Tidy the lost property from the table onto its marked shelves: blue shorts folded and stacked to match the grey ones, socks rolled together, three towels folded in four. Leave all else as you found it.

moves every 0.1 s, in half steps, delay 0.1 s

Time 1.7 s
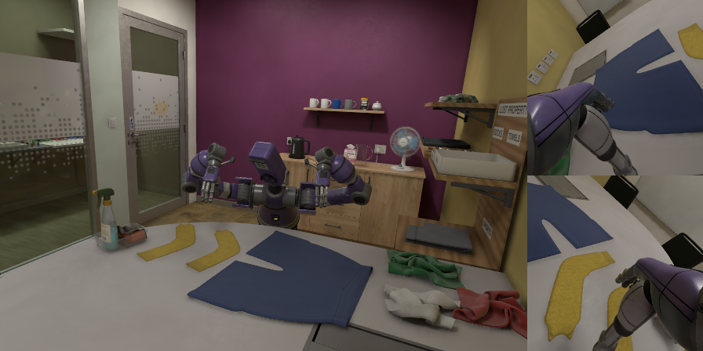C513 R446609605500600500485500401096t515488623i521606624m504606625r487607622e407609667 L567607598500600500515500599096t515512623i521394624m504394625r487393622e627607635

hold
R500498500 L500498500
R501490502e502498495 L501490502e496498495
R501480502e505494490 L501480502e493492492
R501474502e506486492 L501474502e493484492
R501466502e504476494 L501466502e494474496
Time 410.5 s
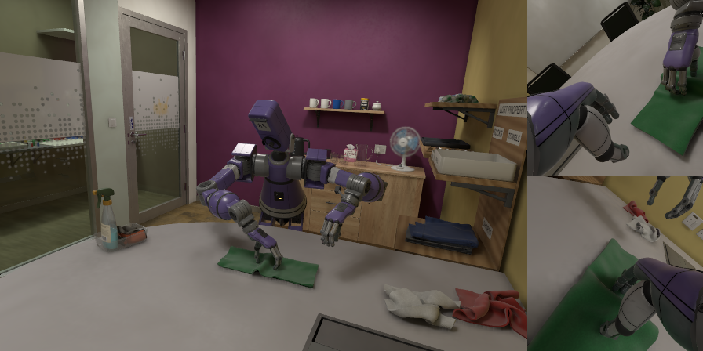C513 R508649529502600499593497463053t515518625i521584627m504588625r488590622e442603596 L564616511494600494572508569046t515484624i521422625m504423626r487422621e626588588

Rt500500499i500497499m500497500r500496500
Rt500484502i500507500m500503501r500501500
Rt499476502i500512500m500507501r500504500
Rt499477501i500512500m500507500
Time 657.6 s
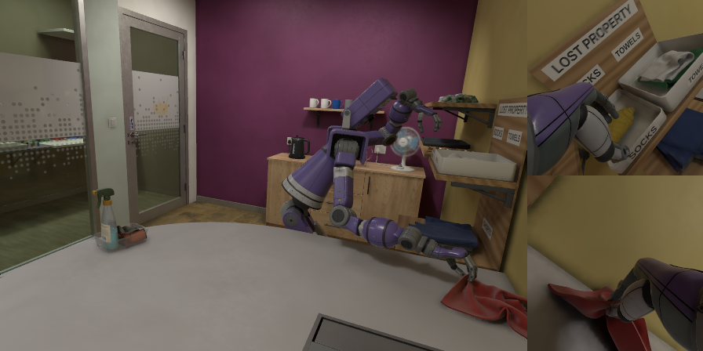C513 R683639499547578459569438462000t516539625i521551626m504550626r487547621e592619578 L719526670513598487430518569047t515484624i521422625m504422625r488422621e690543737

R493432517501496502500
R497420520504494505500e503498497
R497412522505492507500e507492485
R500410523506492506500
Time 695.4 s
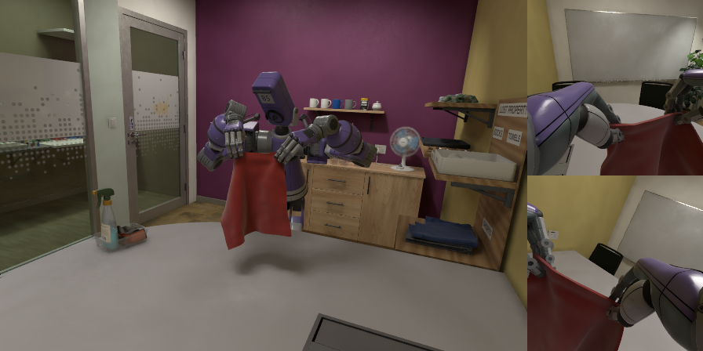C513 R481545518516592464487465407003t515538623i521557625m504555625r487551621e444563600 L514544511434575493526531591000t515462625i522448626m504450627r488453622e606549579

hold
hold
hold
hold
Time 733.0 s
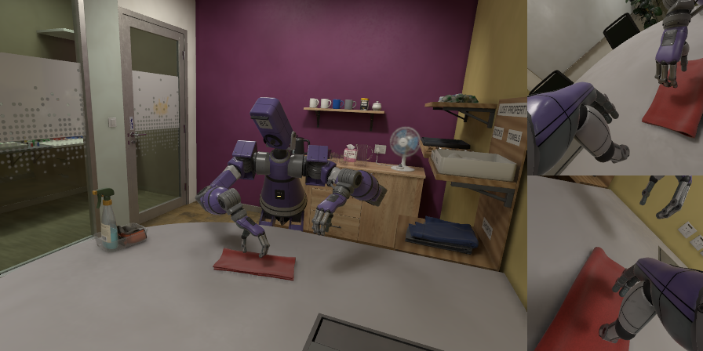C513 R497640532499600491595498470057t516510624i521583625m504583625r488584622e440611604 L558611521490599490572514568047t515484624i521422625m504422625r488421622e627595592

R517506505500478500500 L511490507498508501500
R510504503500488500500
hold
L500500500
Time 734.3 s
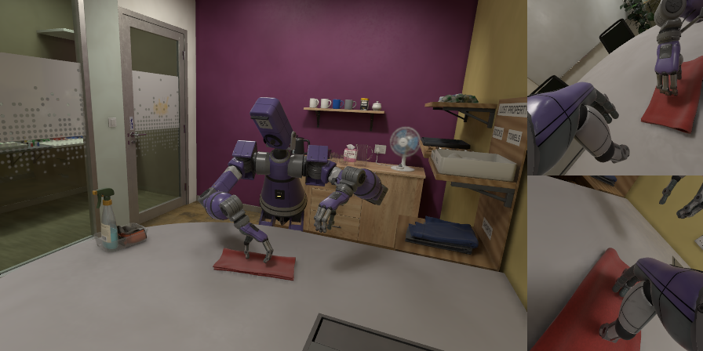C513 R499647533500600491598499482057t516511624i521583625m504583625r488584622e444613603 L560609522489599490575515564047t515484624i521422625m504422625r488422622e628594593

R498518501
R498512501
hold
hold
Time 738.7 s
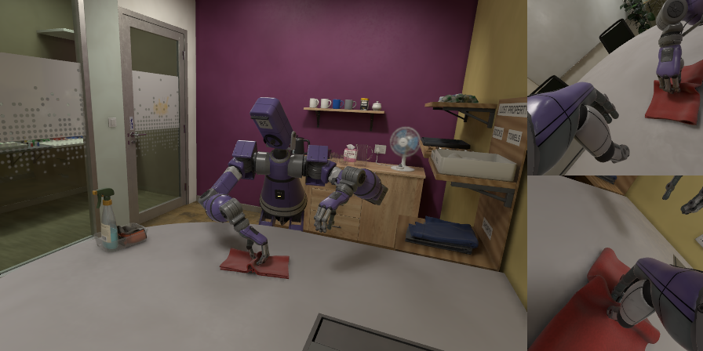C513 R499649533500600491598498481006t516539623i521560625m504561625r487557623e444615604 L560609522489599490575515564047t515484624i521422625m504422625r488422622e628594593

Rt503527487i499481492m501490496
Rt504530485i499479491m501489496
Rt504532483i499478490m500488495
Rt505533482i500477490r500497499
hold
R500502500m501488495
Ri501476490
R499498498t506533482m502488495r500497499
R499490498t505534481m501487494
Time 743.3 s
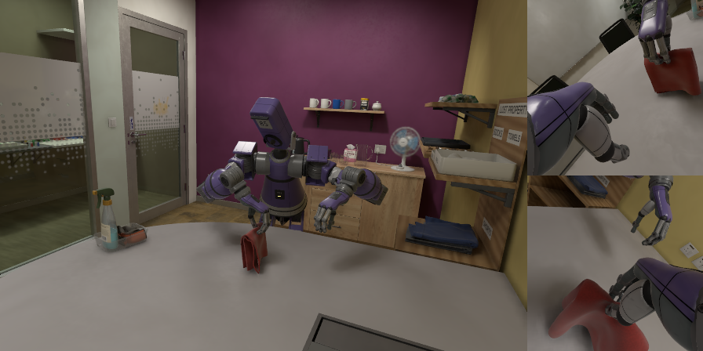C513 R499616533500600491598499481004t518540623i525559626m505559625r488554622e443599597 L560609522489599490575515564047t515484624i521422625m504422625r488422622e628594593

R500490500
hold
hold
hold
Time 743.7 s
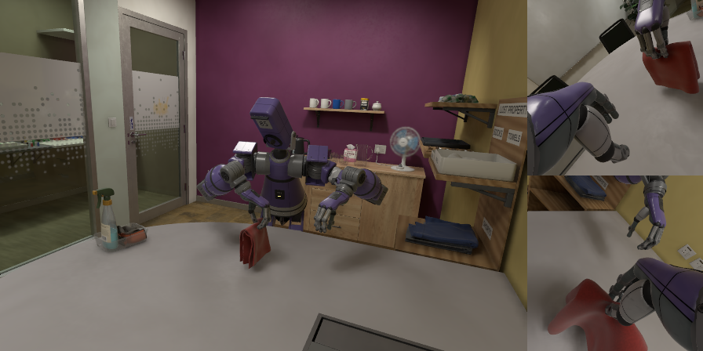C513 R499613533500600491598499481004t518540623i525559626m505559625r488554622e444597596 L560609522489599490575515564047t515484624i521422625m504422625r488422622e628594593

hold
hold
hold
hold
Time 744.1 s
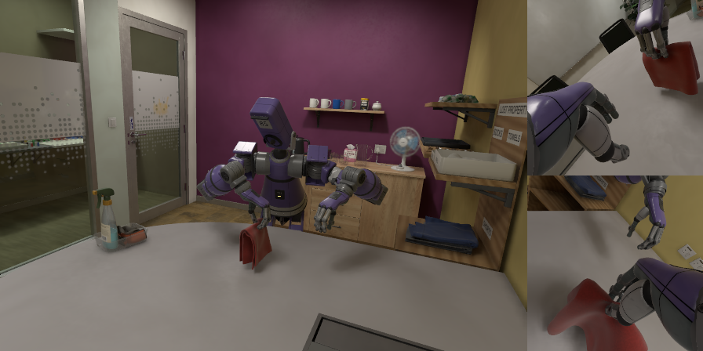C513 R499613533500600491598499481004t518540623i525559626m505559625r488554622e444597596 L560609522489599490575515564047t515484624i521422625m504422625r488422622e628594593

hold
hold
hold
hold
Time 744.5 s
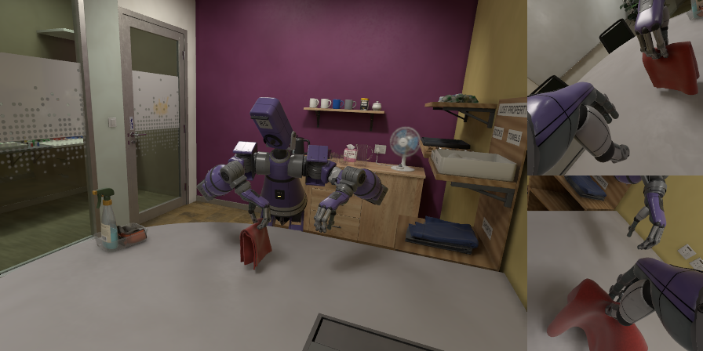C513 R499613533500600491598499481004t518540623i525559626m505559625r488554622e444597596 L560609522489599490575515564047t515484624i521422625m504422625r488422622e628594593

hold
hold
hold
hold
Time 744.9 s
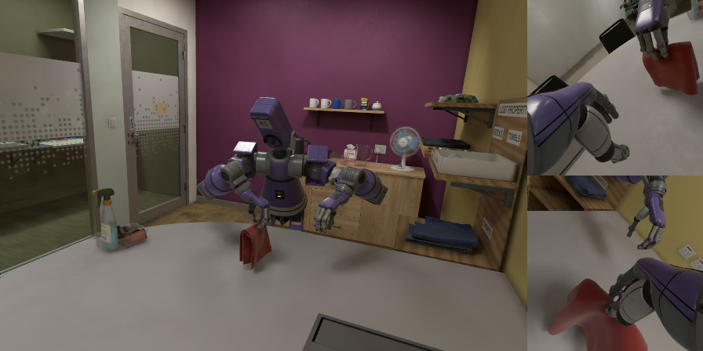C513 R499613533500600491598499481004t518540623i525559626m505559625r488554622e444597596 L560609522489599490575515564047t515484624i521422625m504422625r488422622e628594593

hold
hold
hold
hold
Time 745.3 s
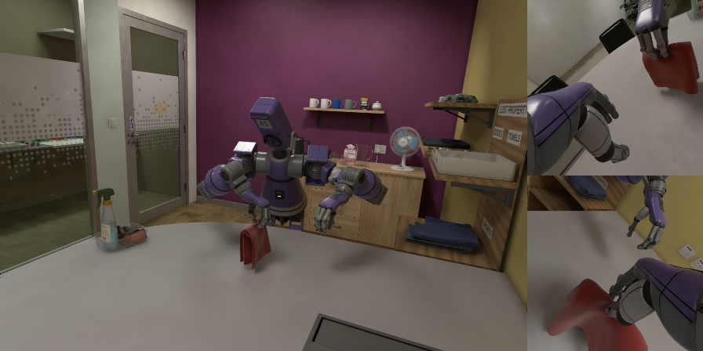C513 R499613533500600491598499481004t518540623i525559626m505559625r488554622e444597596 L560609522489599490575515564047t515484624i521422625m504422625r488422622e628594593

hold
hold
hold
hold
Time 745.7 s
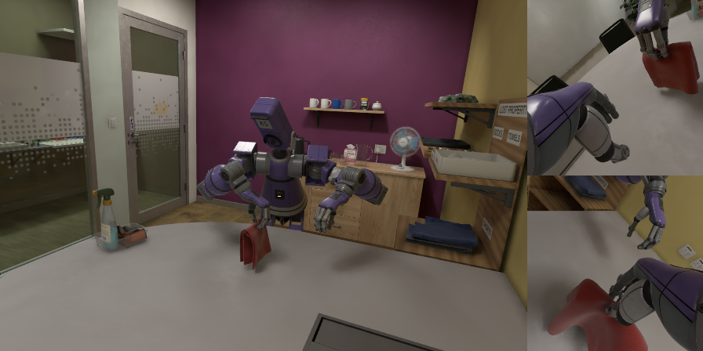C513 R499613533500600491598499481004t518540623i525559626m505559625r488554622e444597596 L560609522489599490575515564047t515484624i521422625m504422625r488422622e628594593

hold
hold
hold
hold
hold
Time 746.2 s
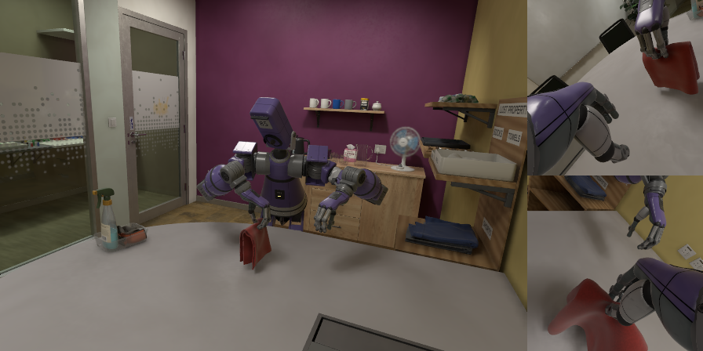C513 R499613533500600491598499481004t518540623i525559626m505559625r488554622e444597596 L560609522489599490575515564047t515484624i521422625m504422625r488422622e628594593

hold
hold
R469482513499506498500 L479478520500498500500
R439462526498510494500 L459456540501496502500
R425454533495510493500 L447446548499494503500
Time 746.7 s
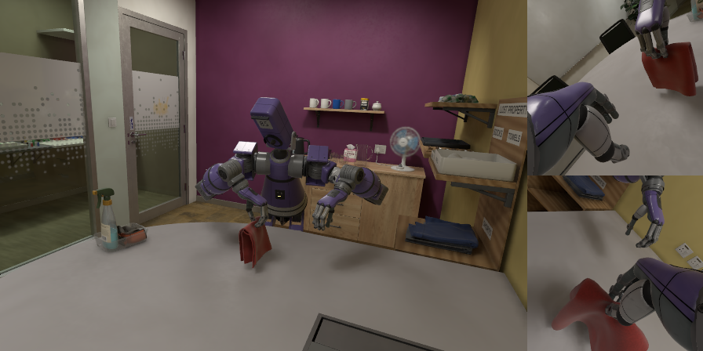C513 R495610534500600491598498478004t518540623i525559626m505559625r488554622e442597597 L557606525489599490574515565047t515484624i521422625m504422625r488422622e628593593

R424456531496510495500i495475489 L447446548
R428458530498510494500e445488536 L451448547500496500500
R428456530498512494500 L451446547500496500500
R427454532498512494500i498474488m500486494 L450448550498496501500
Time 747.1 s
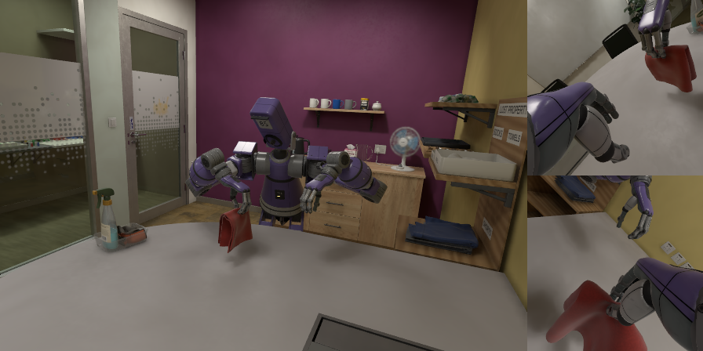C513 R479601541504599487595492471004t516540623i521560626m504559625r488554622e429596605 L546594535489599489572516568047t515484624i521422625m504422625r488422622e625590589

R427454532498512494500r500497499 L450448550499496503500
R428456530496510495500t505535480 L451448547501496502500
R426458530496512495500 L454450544501496502500
R427464534496512495500 L471470527
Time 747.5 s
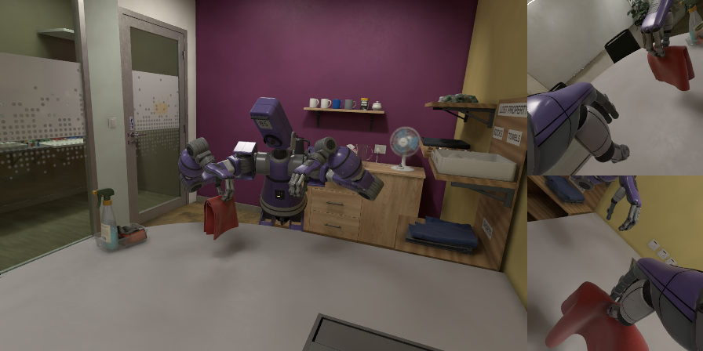C513 R464591548507598484592488463004t515540623i521560626m503559626r487553622e420593614 L535583546488598487569518570047t515484624i521422625m504422625r488422622e618585583

R427466539496514495500 L489488510
R429470540496516495500 L498500501500500500500
R430472537497516497500
R427472539495514498500e467486556
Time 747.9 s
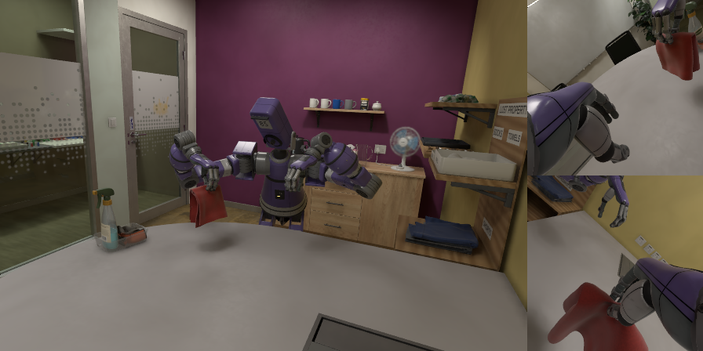C513 R448584556509598480587483454004t515540623i521560626m503559626r487554622e412591624 L533580548488598487569518571047t515484624i521422625m504422625r488422622e615582580

R427472541494514496500e468486560
R429472540496516495500e473486556
R429470538497516497500 L502500499
R429470538497514497500
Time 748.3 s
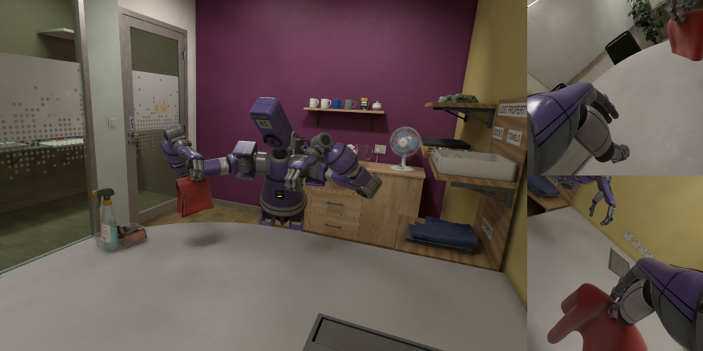C513 R433577565509596475581478445004t514540623i521559626m503559626r487554622e405589637 L533580548488598487569518570047t515484624i521422625m504422625r488422622e615583580

R429472538495514498500
R429472540494516496500
R427470541494516496500
R429470540497516497500t507536480
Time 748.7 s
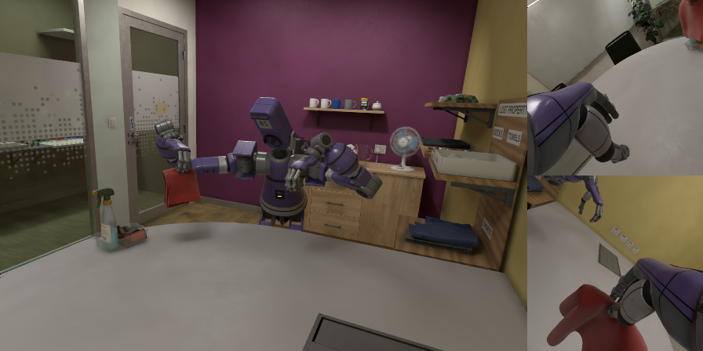C513 R417571573509595470573474437004t514540623i521559626m503559626r487554622e402585647 L533580548488598487569518570047t515484624i521422625m504422625r488422622e615583580

R432472537497514497500
R459484521497508499500
R486496507
R500500500500502500500
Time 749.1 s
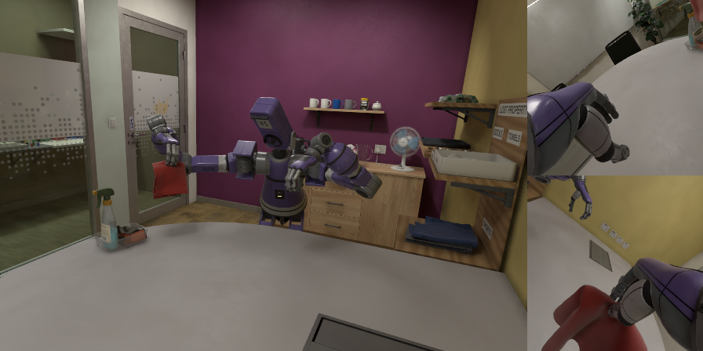C513 R406567579508594468568471433004t513540623i521559626m503559626r487554623e400582654 L533580548488598487569518570047t515484624i521422625m504422625r488422622e615583580

Rm502485493
hold
hold
R500496500 L500496500
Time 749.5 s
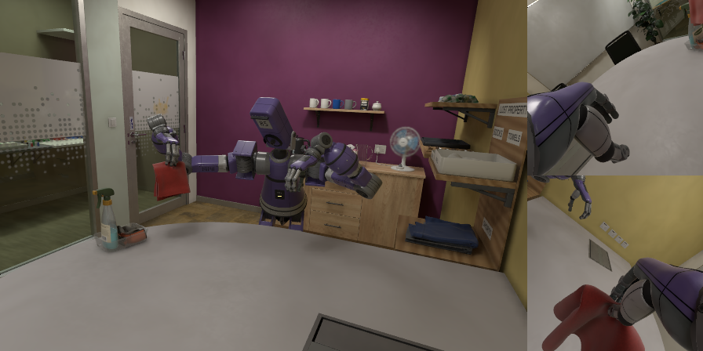C513 R406567579508594467568471432004t514540623i521559626m505560627r487554622e400582654 L533580548488598487569518570047t515484624i521422625m504422625r488422622e615583580

R500488500e501490496 L500486500e497490499
R500476500e502482493 L501476502e496484501
R500466500e504474492 L501468502e494476502
R500460500e504470488 L498460501e492470501
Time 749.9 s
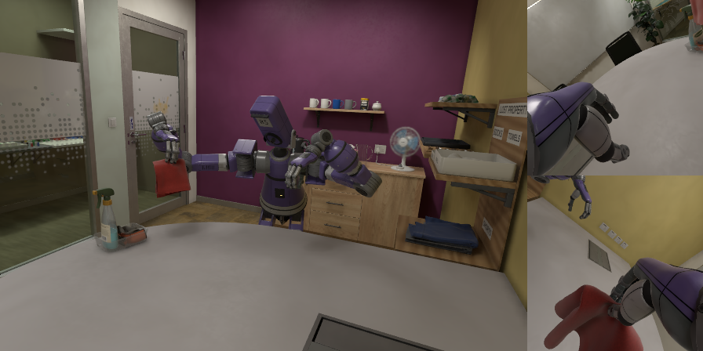C513 R406563580508594467567471432004t514540623i521559626m505560627r487554622e400580653 L533576548488598487569518570047t515484624i521422625m504422625r488422622e615580580

R501452502e505464483 L498452501e489464498
R500452500e505464483 L500452500498500501500e489464500
R500456500498500501500e505464490 L500456500e494466502
R500458500e504462494 L500458500e494462502
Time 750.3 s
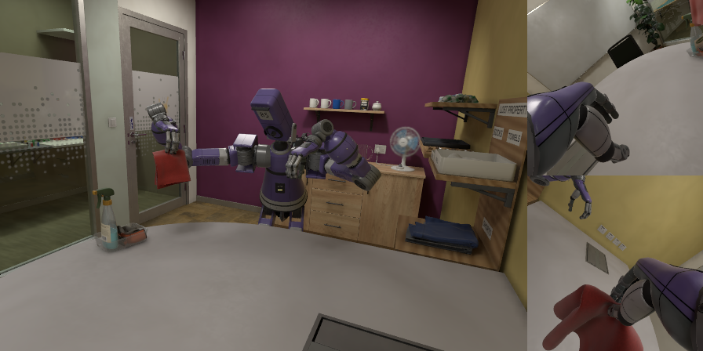C513 R406553580508594467568471432004t514540623i521559626m505560627r487554622e401573650 L533566549487598486569519570047t515484624i521422625m504422625r488422622e612573580

R500460500e503460497 L500458500e495460504
R500454500e504456494 L500456500e495458504
R500454500e505456496 L500456500e497458503
R501456502e504458499 L500458500e497458503
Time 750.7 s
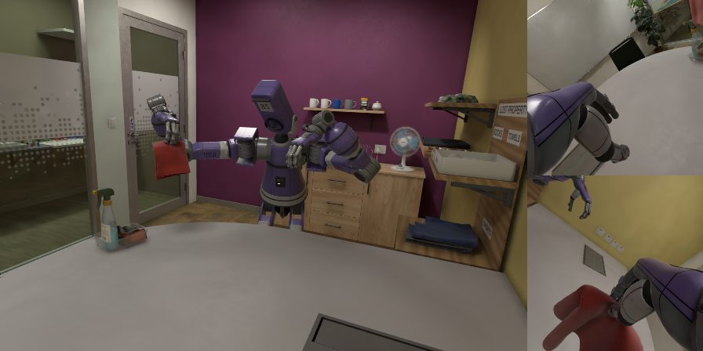C513 R406543580508594467568470432004t514540623i521559626m505560627r487554622e402564649 L533557549487598486569519570047t515484624i521422625m504422625r488422622e612565581

R501460502e504462499 L501462502e497462503
R500460500e503462497 L501460502e495464504
R500462500e504462499 L500460500e496462506
R500458500e504458501 L500458500e498458507
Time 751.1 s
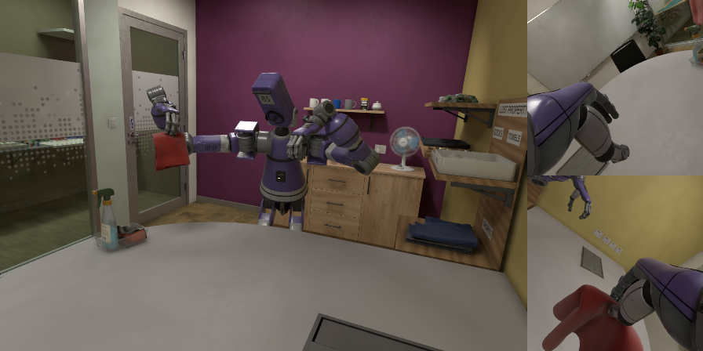C513 R406534580508594467568470432004t514540623i521559626m505560627r487554622e403555648 L533548549487598486569519570047t515484624i521422625m504422625r488422622e611556582

R500458500498500501500e505458502 L500458500497500499500e499458509
R501458502e505456502 L501458502e499458509
R499452503e505452502 L501452502e498452511
R501454502e506450504 L500454500e500454513
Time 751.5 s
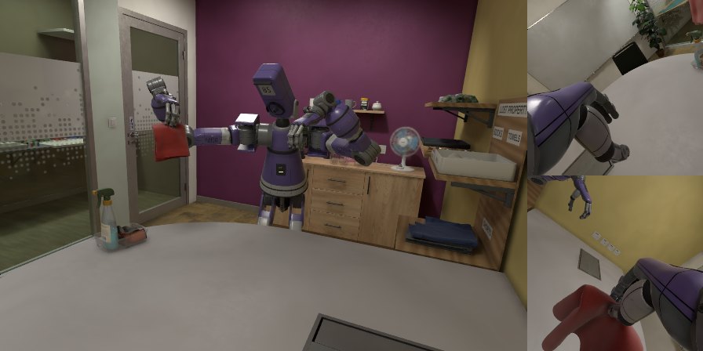C513 R407525580507594466568470433004t514540623i521559626m505560627r487554622e404546648 L533538549488598485569519570047t515484624i521422625m504422625r488422622e610547583

R500456500e506450504 L500454500e498454513
R500458500e508452504 L500458500e499456515
R500456500e510452503 L500458500e498456518
R500454500e510448505 L500456500e497454520
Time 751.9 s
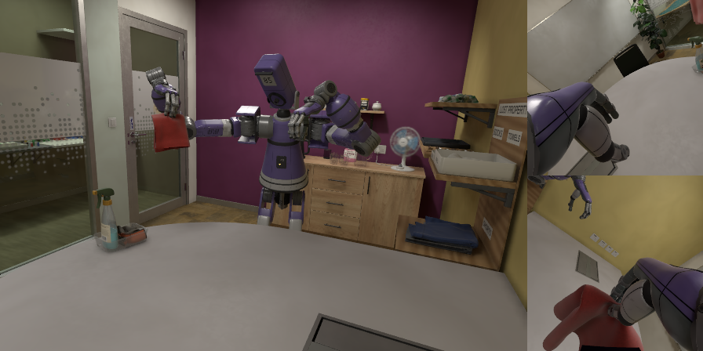C513 R407515580508594466568470433004t514540623i521559626m505560627r487554622e406536649 L533529549488598485569519570047t515484624i521422625m504422625r488422622e610537586

R499462498e513452506 L500464500e497458522
R499474498e513458508 L499474498e499464526
R501488496502500499500e511470507 L499488496502500499500e497476522
R498498494e509484501 L499498496e495492510
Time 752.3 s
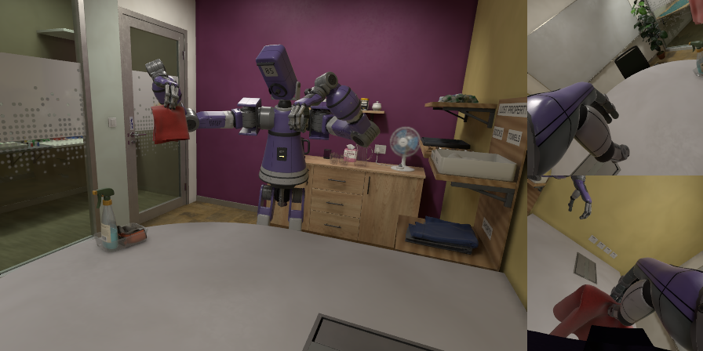C513 R407508580508594466568470433004t514540623i521559626m505560627r487554622e408526650 L533522549488598485569519570047t515484624i521422625m504422625r488422622e609528591

R498506494503502501500 L501508496503500501500
hold
R501492504500500500500
hold
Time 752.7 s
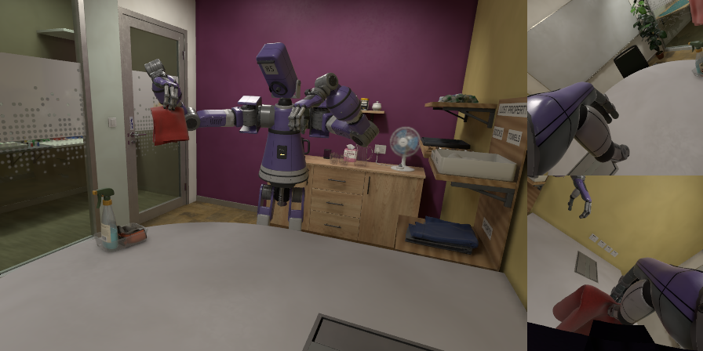C513 R406509579507594468567471432004t514540623i521559626m505560627r487554622e409524650 L533523548487598487569518570047t515484624i521422625m504422625r488422622e609528593

hold
R500498500
B500501505
B501502514
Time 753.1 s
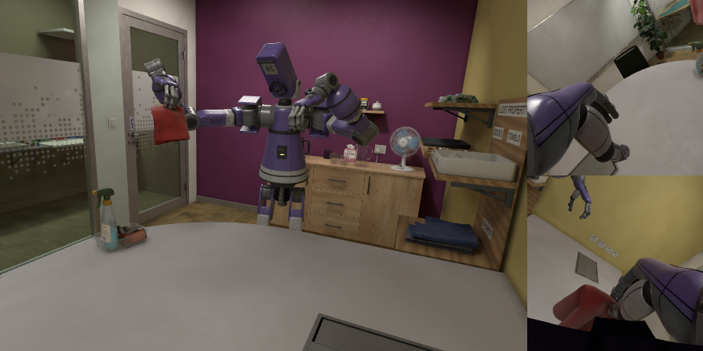C513 R406509579508594468568471432004t514540623i521559626m505560627r487554622e409524650 L533523548487598487569518570047t515484624i521422625m504422625r488422622e609528593

B501504525
B502506536
B502508544
B502509553
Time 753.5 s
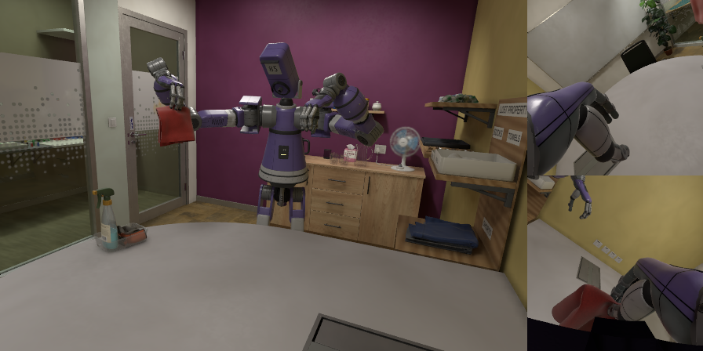C513 R417509568511594469573471438004t514540623i521559626m505560627r487553622e413524641 L546523548489598486563518576047t515484624i521422625m504422625r488422622e616528597

B502510561
B502511566
B503512573
B503513576
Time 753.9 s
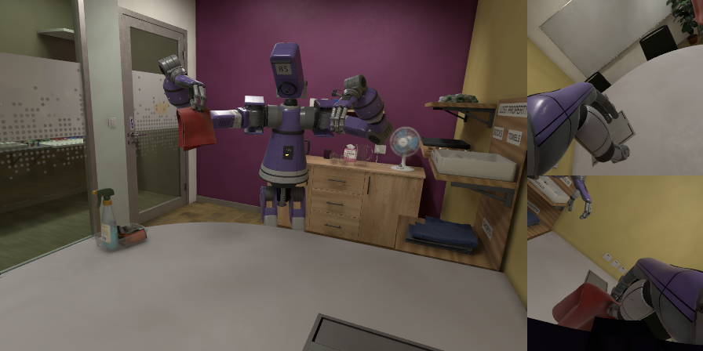C513 R443509548516594471583471453004t515541623i521560626m505560627r487553622e425524620 L574522552491598484547518586047t515484624i521422625m504422625r488422622e633528612

Ri499473488 B503513578
B503514581
Rr500498500 B503514581
B503513580
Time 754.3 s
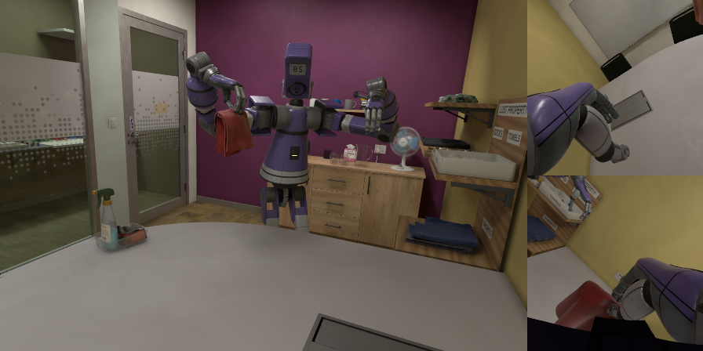C513 R482509529523594476592471474003t516541623i519560627m505559627r487552622e447524595 L607522563495598482526518595047t515484624i521422625m504422625r488422622e650528636

Ri500472487 B502513577
B502512575
B503511568
L498498501 B503510562
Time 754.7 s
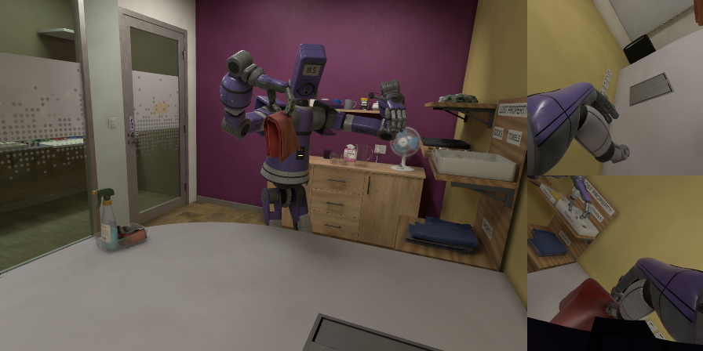C513 R522509520527594482596471495003t518541623i522560627m505559627r487551622e473524576 L636522582499598482503518598047t515484624i521422625m504422625r488422622e662528663

Rm499485492 L499500498502500499500 B502509553
B502508545
L496498501 B501506537
Rm502486493 B501504526
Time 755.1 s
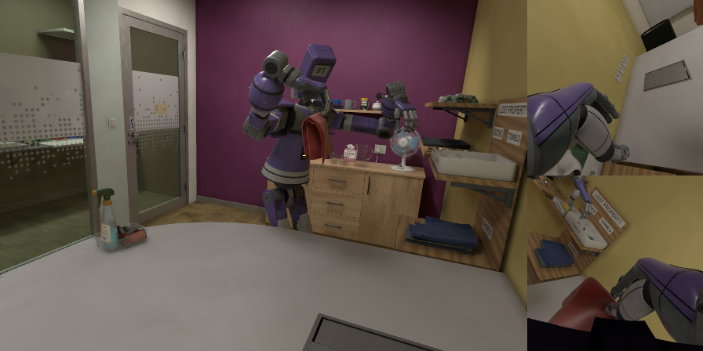C513 R549509519530594486595471510003t519541623i522560627m503558626r487550622e494524567 L653522598502598482489518598047t515484624i521422625m504422625r488422622e666527683

B501503516
B501501508
B503501509
B508502518
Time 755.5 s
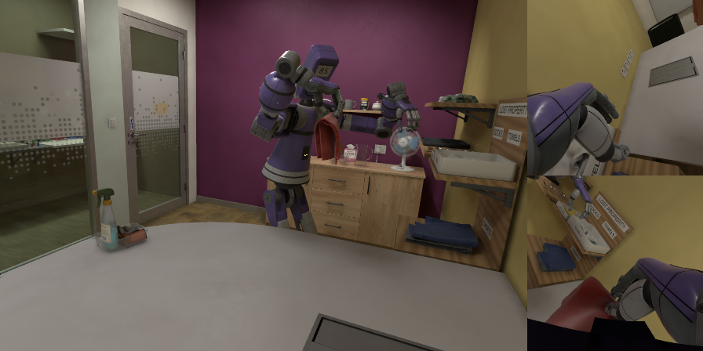C513 R557509520530594487595471514002t519541623i522560627m504558626r487550622e502524564 L657522603503598483484518597047t515484624i521422625m504422625r488422622e667527690

B514505532
B519507545
B524508555
B527509565
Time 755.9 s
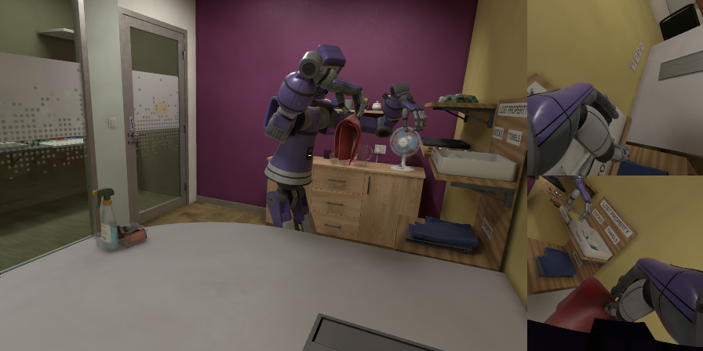C513 R579509518532594490593471524002t520541623i522560627m504557626r487550622e516524558 L670522611505598483474518595047t515484624i521422625m504422625r488422622e670527697

Rt501535480 B530511571
B531512575
B532512577
B532512577
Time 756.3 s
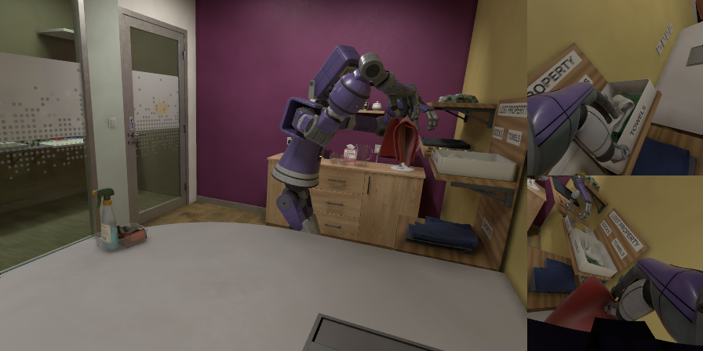C513 R624509522533594497586471543002t521542623i522561627m505557626r487550622e553524547 L694522632508598484455518587047t515484624i521422625m504422625r488422622e675527715

B532511575
B529510568
B526510563
B522508554
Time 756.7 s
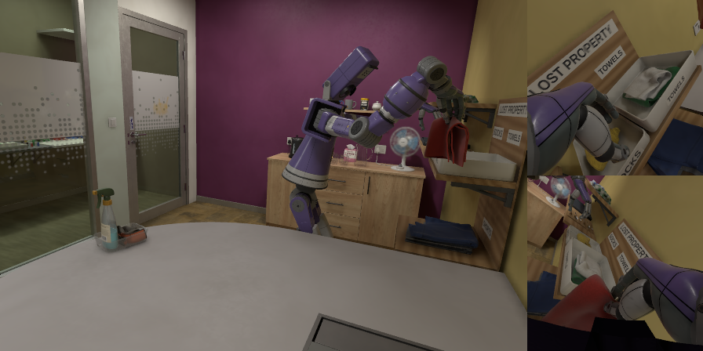C513 R669509535533594505574471560001t522542623i522561627m505556626r487550622e594524545 L713522658512598487437518576047t515484624i521422625m504422625r488422622e676527735

B517506543
B513504531
Rr500499500 B508502518
hold
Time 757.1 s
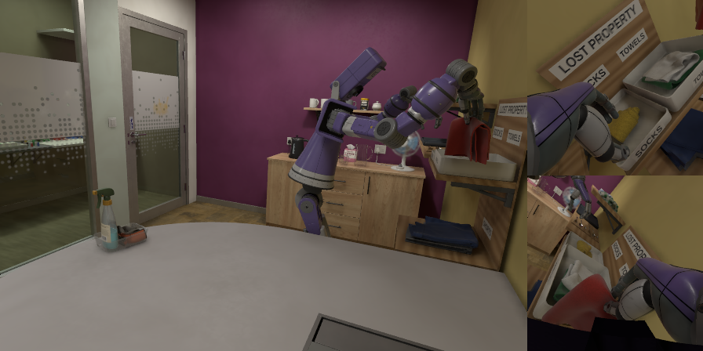C513 R691509547532594508567471569001t522542623i522561627m505556625r487550622e619524548 L720522674513598488428518568047t515484624i521422625m504422625r488422622e675527748

hold
hold
hold
hold
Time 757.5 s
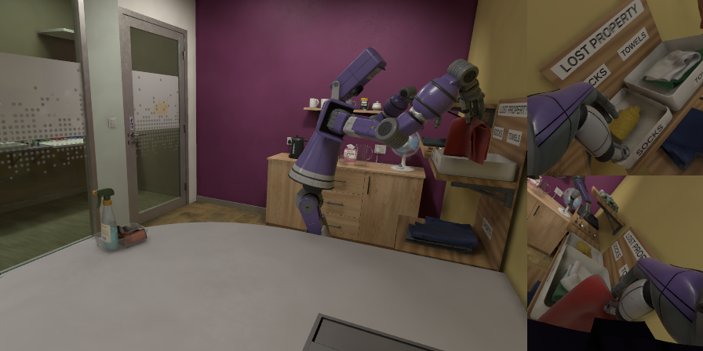C513 R691508547532594508567471569001t522542623i522561627m505556625r487549622e621524548 L720522674513598488428518567047t515484624i521422625m504422625r488422622e675527749

hold
hold
hold
hold
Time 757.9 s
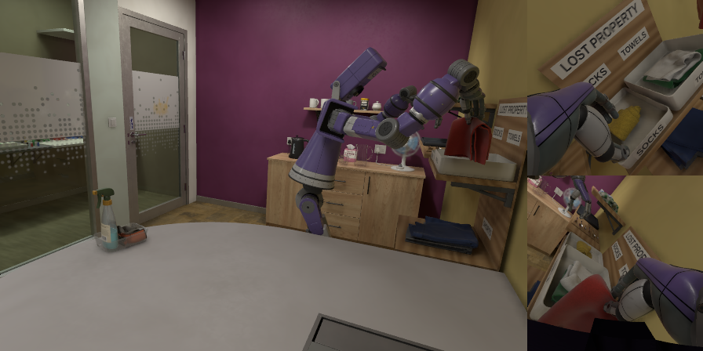C513 R692509547532594508567471569001t522542623i522561627m505556625r487549622e621524548 L720522674513598488428518567047t515484624i521422625m504422625r488422622e675527749

hold
hold
hold
hold
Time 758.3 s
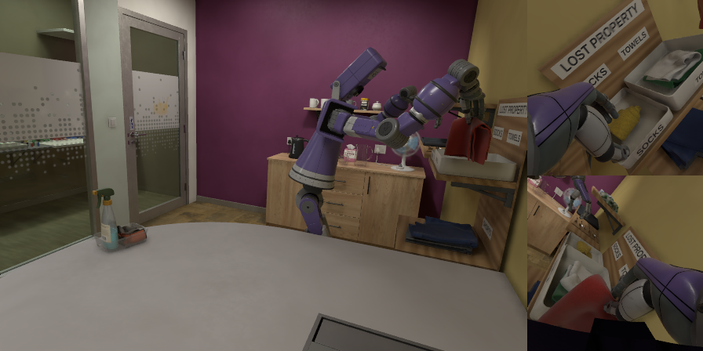C513 R692509547532594508567471569001t522542623i522561627m505556625r487549622e621524548 L720522674513598488428518567047t515484624i521422625m504422625r488422622e675527749

hold
R520500514499492498500
R542500528499484498500
R553500536499482496500
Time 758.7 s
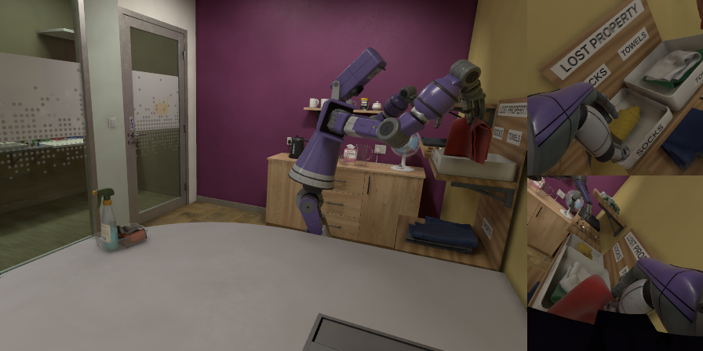C513 R694509549533594510564471571001t522542623i522561627m505556625r487549622e623523549 L720522674513598488428518567047t515484624i521422625m504422625r488422622e675527749

R553500536501482496500m500488494
R551502535501480496500
R549502536499480496500
R545504543497484499500t498535480
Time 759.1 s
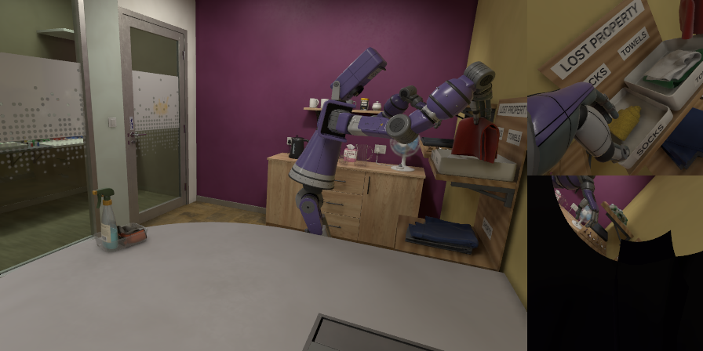C513 R706509556533593514552469580000t523543623i522561627m503555625r487549622e633520555 L720522674513598488428518567047t515484624i521422625m504422625r488422622e675527749

R541506551496486501500i498470487
R539508556496486501500
R536508555496488499500
R522504532497492499500i499469486
